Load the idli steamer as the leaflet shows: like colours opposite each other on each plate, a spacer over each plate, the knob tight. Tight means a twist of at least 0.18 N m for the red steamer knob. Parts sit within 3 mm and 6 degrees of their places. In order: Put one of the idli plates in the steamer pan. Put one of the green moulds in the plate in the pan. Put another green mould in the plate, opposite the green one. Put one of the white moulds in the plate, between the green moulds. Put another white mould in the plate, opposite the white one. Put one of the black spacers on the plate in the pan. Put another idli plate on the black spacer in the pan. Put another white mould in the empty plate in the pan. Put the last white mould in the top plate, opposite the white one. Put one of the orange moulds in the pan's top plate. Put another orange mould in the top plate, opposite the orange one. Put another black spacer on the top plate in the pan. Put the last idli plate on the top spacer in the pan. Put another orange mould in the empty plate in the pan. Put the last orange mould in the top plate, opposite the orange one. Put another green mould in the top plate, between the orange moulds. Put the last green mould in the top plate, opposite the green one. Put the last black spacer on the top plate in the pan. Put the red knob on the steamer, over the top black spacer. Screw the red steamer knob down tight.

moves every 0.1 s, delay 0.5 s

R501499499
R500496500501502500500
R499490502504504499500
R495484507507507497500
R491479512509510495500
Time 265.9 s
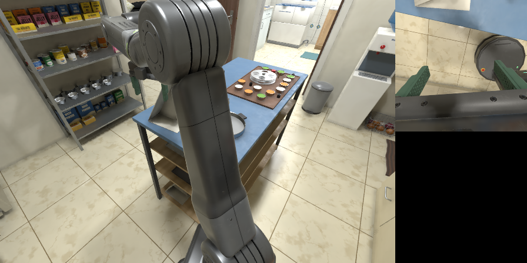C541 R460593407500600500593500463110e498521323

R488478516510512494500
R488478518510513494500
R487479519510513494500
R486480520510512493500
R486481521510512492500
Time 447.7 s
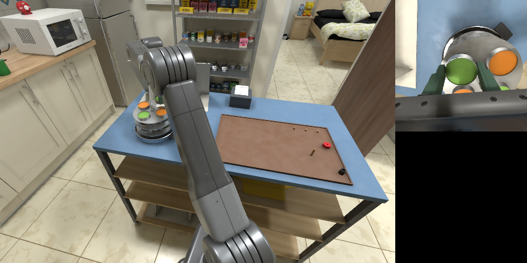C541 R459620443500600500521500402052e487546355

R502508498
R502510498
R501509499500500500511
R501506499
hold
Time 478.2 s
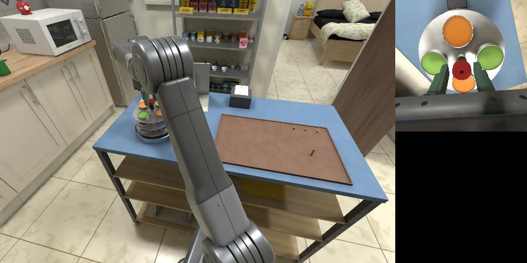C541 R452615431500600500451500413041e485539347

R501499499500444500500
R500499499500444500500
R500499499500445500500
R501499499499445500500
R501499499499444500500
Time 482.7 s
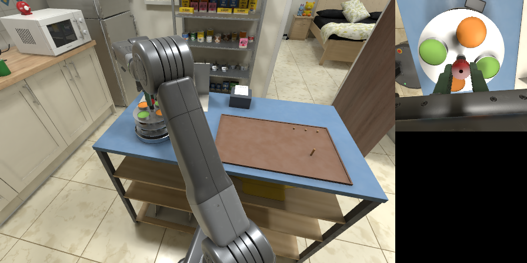C541 R452616431500600500528500596028e486539347

R501499500500556499500
R501499500500556499500
R501499500500556500500
R501499500500555500500
R501499500500555499500
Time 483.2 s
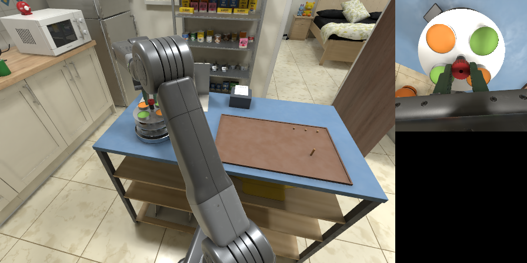C541 R451616431500600500597500525028e486539347

R502499500500556499500
R502499500500556500500
R502499500500556500500
R502499500500556500500
R502499499500556500500
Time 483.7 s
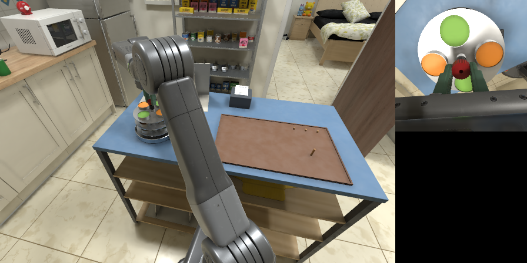C541 R451616431500600500571500429028e486539347

R502499499500551500500
R502499499500542500500
R502499499500528500500
R502499499500513500500
hold
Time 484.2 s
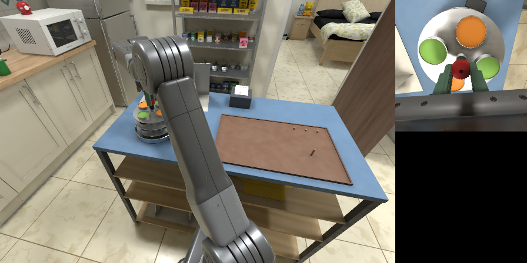C541 R451616431500600500474500403028e486539347

hold
R502499499500499500513
hold
hold
hold
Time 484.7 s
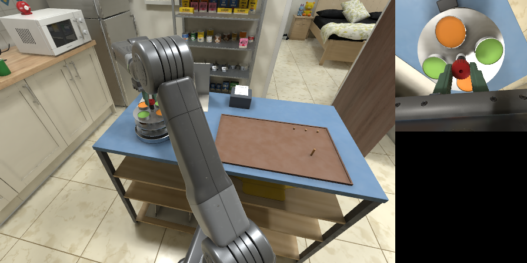C541 R451616432500600500428500431028e486539347

hold
R500499498500500500500
R500499498500498500500
R501499499500486500500
R501499499500472500500
R501499499500458500500
R500499498500449500500
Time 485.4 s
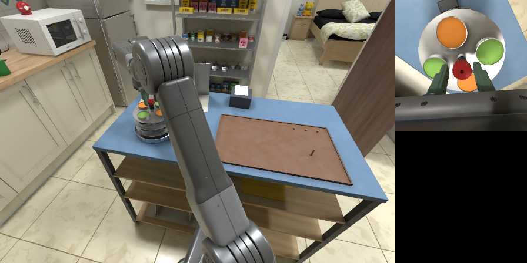C541 R452616432500600500428500430041e486539347

R500499499500445500500
R500499499500445500500
R501499499500445500500
R501499499500444500500
R501499499500444500500
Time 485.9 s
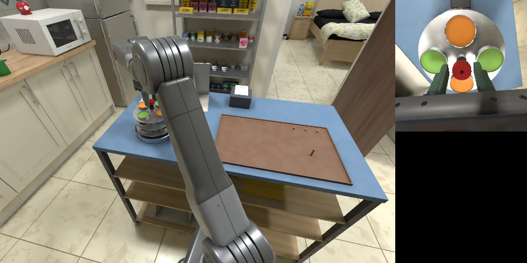C541 R452616432500600500460500408041e486539347

R501499499500444500500
R501499498500444500500
R500499498500445500500
R500499499500445500500
R501499499500444500500
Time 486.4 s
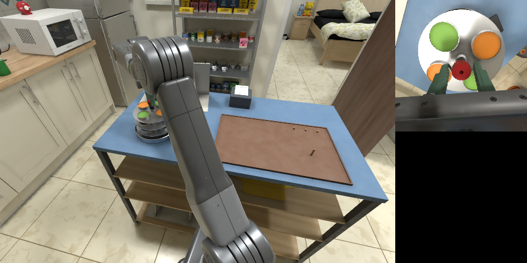C541 R451616432500600500566500425041e485539347

R501499499500444500500
R501499499500445500500
R500499499500445500500
R500499499500444500500
R500499498500444500500
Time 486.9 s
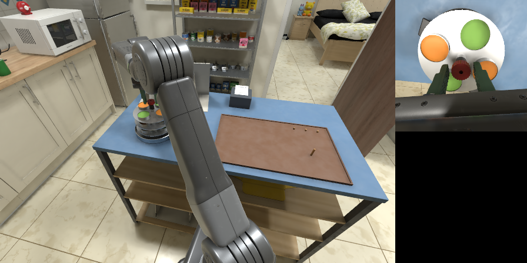C541 R451616431500600500600500509041e485539347

R501499498500444500500
R501498499500444500500
R501499499501445500500
R501499499501445500500
R501499499500444500500
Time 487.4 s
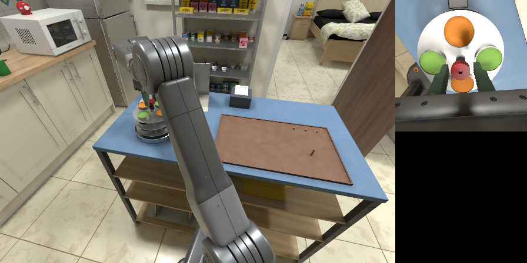C541 R451616432500600500543500590041e485539347

R500499499500444500500
R500499499500446500500
R501498498500454500500
R501499498500464500500
R501499499500480500500
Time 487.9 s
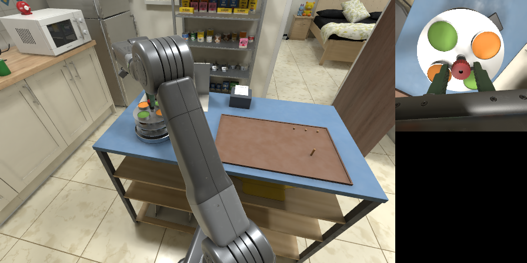C541 R452616432500600500435500576041e486539347

R500499499500493500500
hold
R500499499500500500482
R501499499
hold
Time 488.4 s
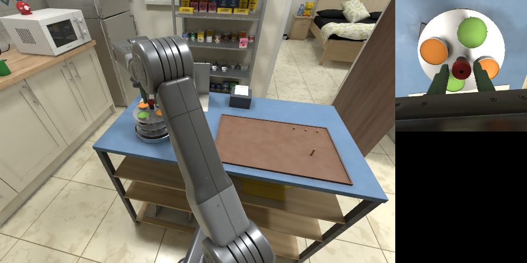C541 R452616431500600500400500508041e486539347

hold
hold
hold
R501499499501503500500
R501499499501514500500
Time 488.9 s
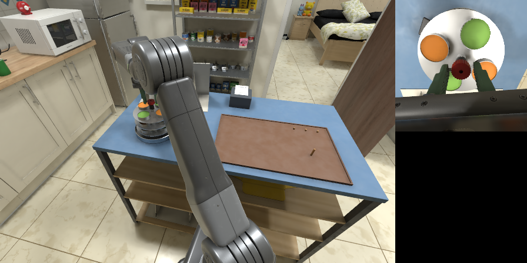C541 R451616431500600500400500501035e485539347

R501499499501528500500
R501499499501542500500
R501499499501551500500
R501499499501554500500
R501499499501555500500
R501499499501556500500
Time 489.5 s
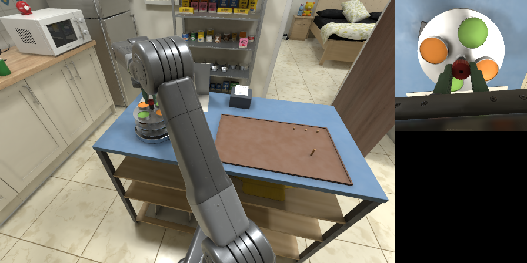C541 R452616431500600500401500516028e485539347

R501499499501556500500
R500499499501556500500
R500499499501555500500
R500499499501555500500
R501499500501556500500
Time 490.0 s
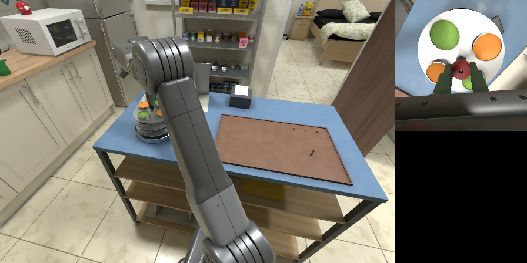C541 R452616431500600500456500590028e486539347

R501499500501556499500
R501499500500556499500
R501499500500556500500
R501499500501555500500
R501499500500555500500
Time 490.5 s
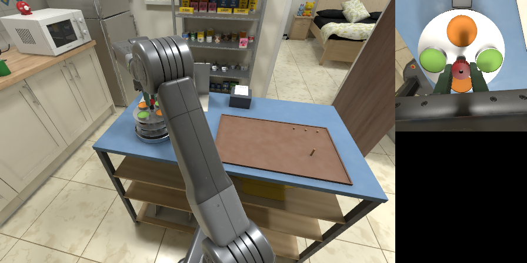C541 R451616431500600500555501583028e486539347

R501499500500556499500
R501499500500556499500
R501499500500556500500
R501499500500556500500
R502499500500555499500
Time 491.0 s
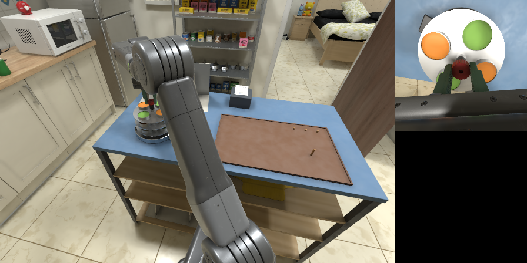C541 R451616431500600500600500495028e486539347

R502499500500555499500
R502499499500556500500
R502499499500556500500
R502499499500554500500
R502499499500547500500
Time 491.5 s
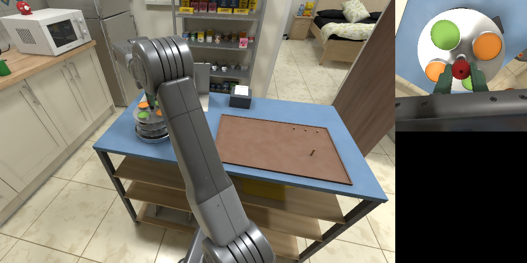C541 R451616431500600500546500411028e486539347

R502499499500536500500
R502499499500520500500
R501499499500507500500
hold
hold
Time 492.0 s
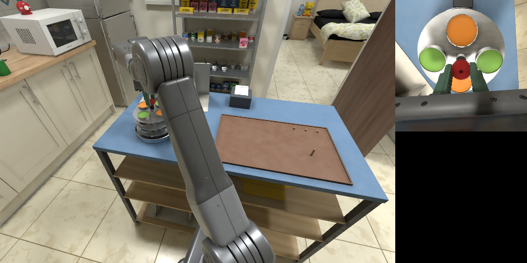C541 R451616431500600500449500414028e486539347

R502499499500500500513
hold
hold
hold
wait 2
R500499498500497500500
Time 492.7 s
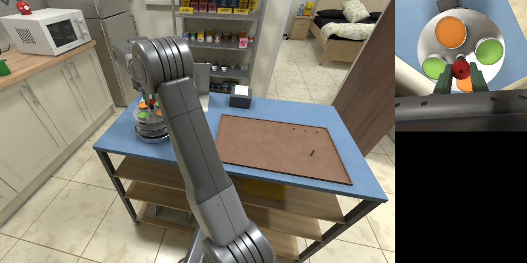C541 R451616431500600500428500430028e486539347

R500499499500486500500
R500499499500472500500
R500499499500459500500
R501499498500449500500
R501499498500445500500
R501499499500445500500
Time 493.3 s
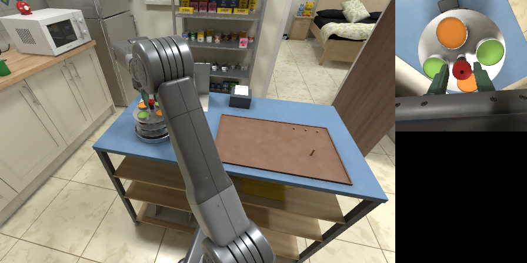C541 R452616431500600500430500429041e486539347

R500499499500444500500
R500499499500444500500
R501499499500444500500
R501499499500445500500
R501499499500445500500
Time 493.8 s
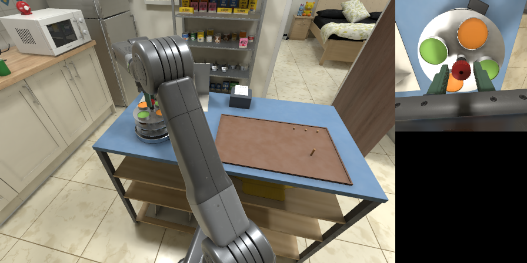C541 R452616431500600500500500400041e486539347

R500499499500444500500
R500499499500444500500
R501499498500444500500
R501499498500445500500
R501499499500445500500
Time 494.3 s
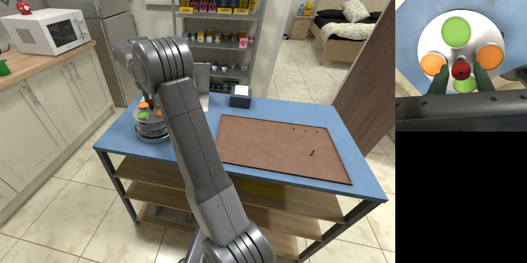C541 R452616432500600500586500449041e486539347

R500499499500444500500
R501499499500444500500
R501499499500444500500
R501499499500445500500
R500499499500445500500
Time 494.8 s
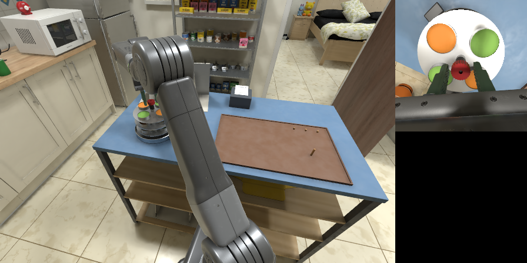C541 R452616431500600500587500549041e486539347

R500499499501444500500
R500499498501444500500
R501498498500444500500
R501499499500444500500
R501499499500446500500
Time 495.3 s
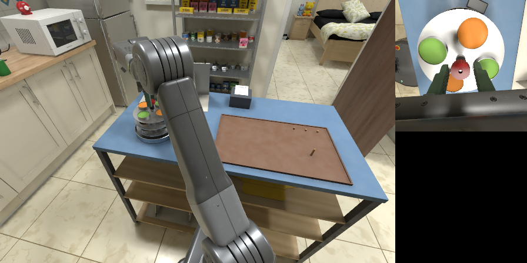C541 R452616432500600500502500600041e485539347

R501499499500454500500
R500499499500464500500
R500499499500480500500
hold
hold
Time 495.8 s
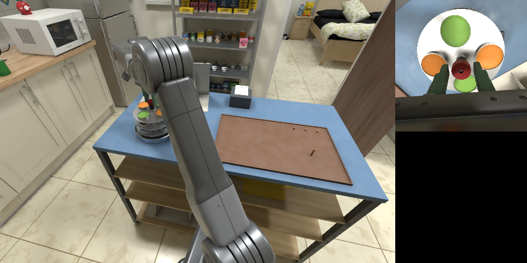C541 R452616432500600500410500543041e485539347

R501499499500500500482
hold
hold
hold
R501499498500502500500
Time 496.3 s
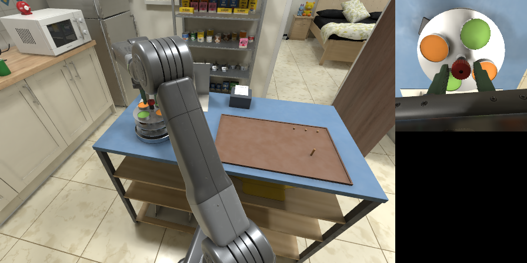C541 R451616432500600500400500501041e485539347

R501499498500514500500
R501499498500528500500
R501499498501542500500
R501499499501551500500
R501499499500555500500
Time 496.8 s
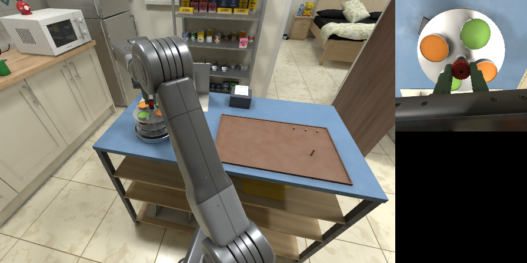C541 R451616432500600500400500501028e485539347

R501499499500556500500
R500499499501556500500
R500499499501555500500
R500499499501555500500
R500499499501556500500
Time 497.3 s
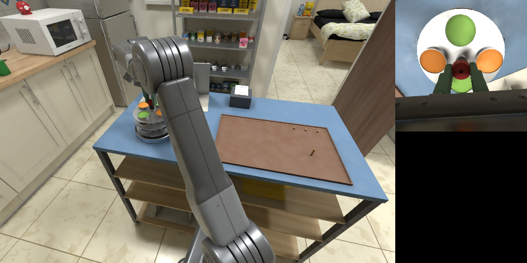C541 R452616431500600500417500556028e485539347

R500499499501556500500
R500499500501556500500
R500499500501556500500
R501499500501556500500
R501499500500556500500
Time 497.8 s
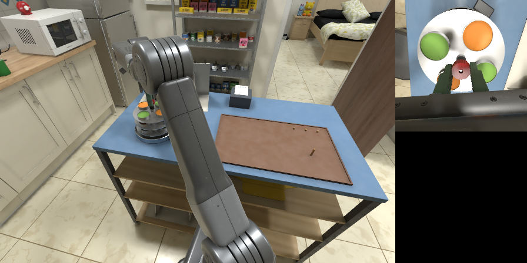C541 R451616431500600500516500599028e485539347

R501499500500555500500
R501499500500555500500
R501499500500556500500
R501499500500556500500
R501499500500556499500
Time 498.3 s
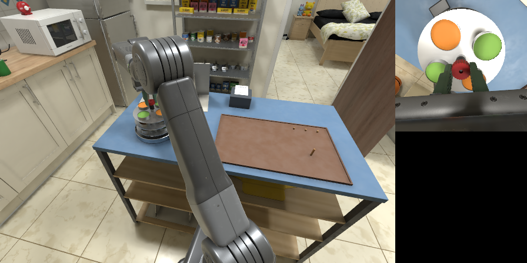C541 R451616431500600500594500535028e486539347

R501499500500556499500
R502499500500556500500
R502499500500556500500
R502499500500556500500
R502499499500556500500
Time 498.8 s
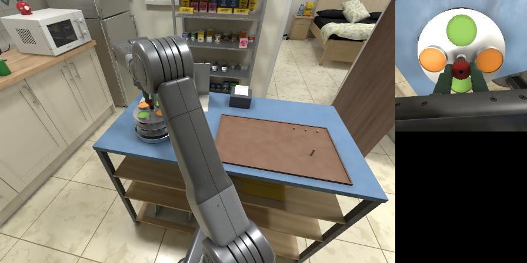C541 R451616431500600500584500446028e486539347

R502499499500554500500
R502499499500546500500
R502499499500536500500
R502499499500521500500
hold
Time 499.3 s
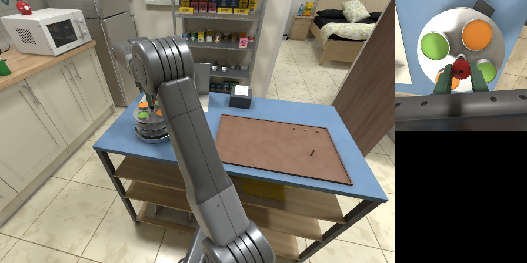C541 R451616431500600500495500400028e486539347

hold
hold
R502499499500499500513
hold
hold
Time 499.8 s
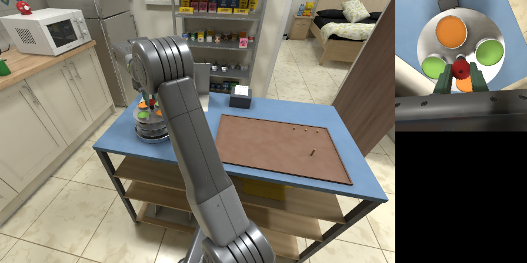C541 R451616432500600500428500430028e486539347

hold
hold
hold
R500500498500493500500
R500499498500481500500
R500499499500468500500
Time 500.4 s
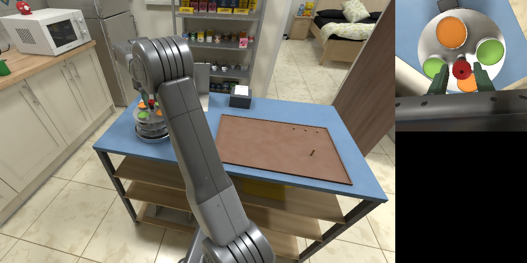C541 R452616432500600500429500430041e486539347

R501499499500457500500
R501499499500450500500
R501499499500448500500
R501499499500448500500
R501499499500449500500
R500499498500449500500
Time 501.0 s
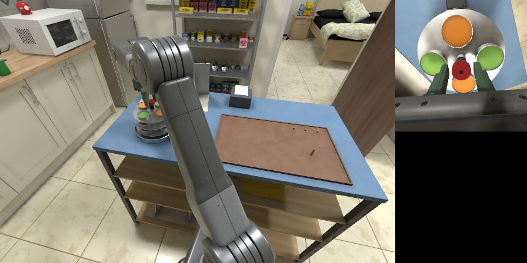C541 R451616432500600500457500410041e485539347

R500499498500448500500
R500499499500448500500
R501499499500449500500
R501499499500449500500
R501499499500448500500
